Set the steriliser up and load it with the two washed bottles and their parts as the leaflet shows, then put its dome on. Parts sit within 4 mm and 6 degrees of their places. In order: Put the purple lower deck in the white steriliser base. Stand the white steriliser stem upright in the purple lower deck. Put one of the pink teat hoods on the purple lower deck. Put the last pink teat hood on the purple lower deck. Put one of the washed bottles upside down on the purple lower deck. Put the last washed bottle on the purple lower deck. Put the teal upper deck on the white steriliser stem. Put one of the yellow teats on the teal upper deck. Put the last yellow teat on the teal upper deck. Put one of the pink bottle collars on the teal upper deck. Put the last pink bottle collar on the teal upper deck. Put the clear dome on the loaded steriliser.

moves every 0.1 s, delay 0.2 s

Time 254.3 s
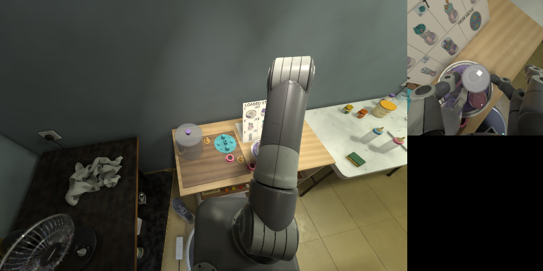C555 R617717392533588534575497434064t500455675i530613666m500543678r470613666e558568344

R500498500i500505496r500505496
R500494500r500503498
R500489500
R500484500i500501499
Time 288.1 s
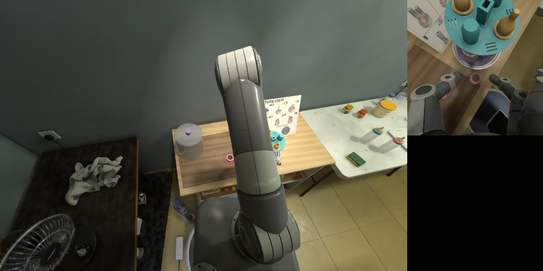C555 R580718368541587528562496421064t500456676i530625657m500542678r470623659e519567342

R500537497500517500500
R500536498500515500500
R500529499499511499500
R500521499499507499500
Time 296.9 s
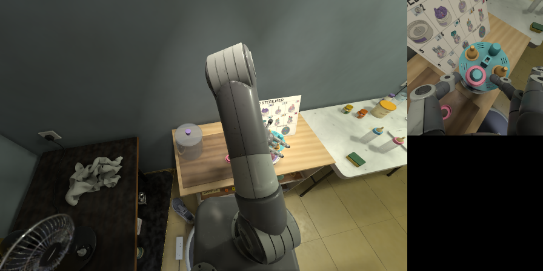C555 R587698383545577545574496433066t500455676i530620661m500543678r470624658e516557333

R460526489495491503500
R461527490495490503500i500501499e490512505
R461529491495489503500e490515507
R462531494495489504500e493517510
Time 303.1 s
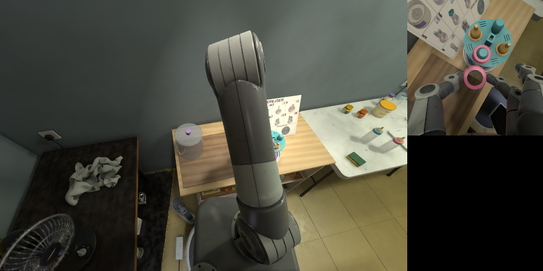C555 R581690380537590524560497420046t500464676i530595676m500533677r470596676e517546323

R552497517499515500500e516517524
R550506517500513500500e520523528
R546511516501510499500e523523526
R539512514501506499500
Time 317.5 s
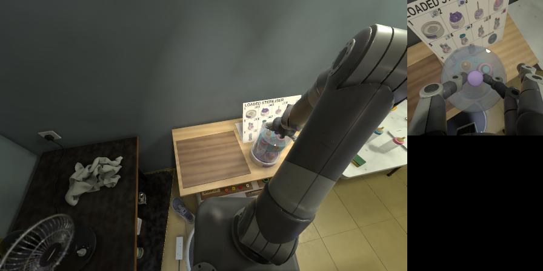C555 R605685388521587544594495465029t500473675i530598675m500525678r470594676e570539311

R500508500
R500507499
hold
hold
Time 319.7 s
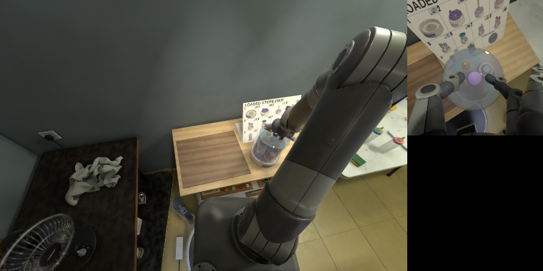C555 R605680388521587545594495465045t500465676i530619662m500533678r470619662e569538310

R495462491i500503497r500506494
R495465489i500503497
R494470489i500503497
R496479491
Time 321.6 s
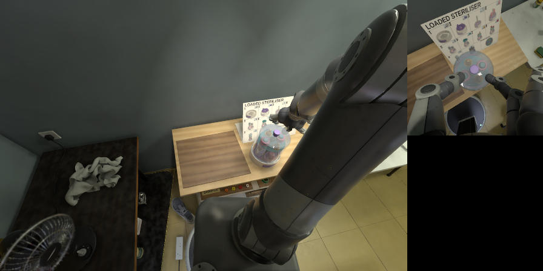C555 R602659382521587544594495465045t500465676i530623659m500533678r470619662e556527292

hold
hold
hold
hold
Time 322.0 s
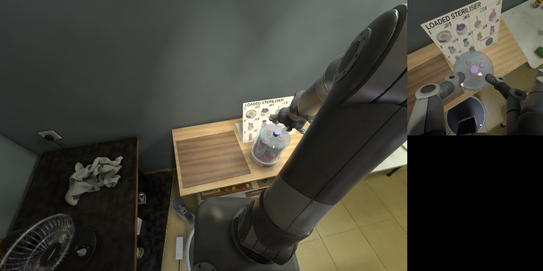C555 R602659382521587544594495465045t500465676i530625657m500533678r470619662e556527292

done
